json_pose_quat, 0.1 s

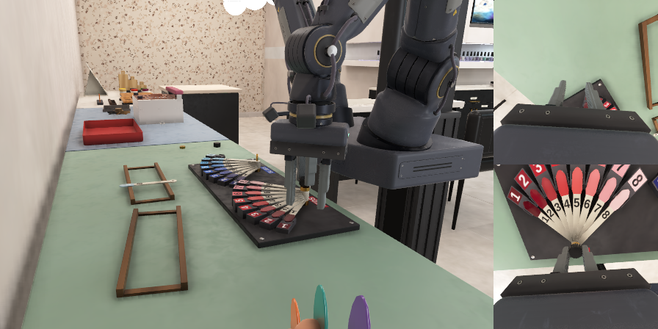R 287 136 74, -1 0 -100, 1 -100 0, 24. L 407 342 115, 0 0 -100, 77 -64 0, 38. Base. Camera 701 832 330, -35 -90 -27, -93 36 1
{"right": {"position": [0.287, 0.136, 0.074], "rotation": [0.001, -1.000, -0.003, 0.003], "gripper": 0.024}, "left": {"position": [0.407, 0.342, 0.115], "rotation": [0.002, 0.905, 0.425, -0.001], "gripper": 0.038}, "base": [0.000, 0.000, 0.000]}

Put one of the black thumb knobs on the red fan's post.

{"right": {"position": [0.288, 0.136, 0.072], "rotation": [0.001, -1.000, -0.003, 0.002], "gripper": 0.038}}
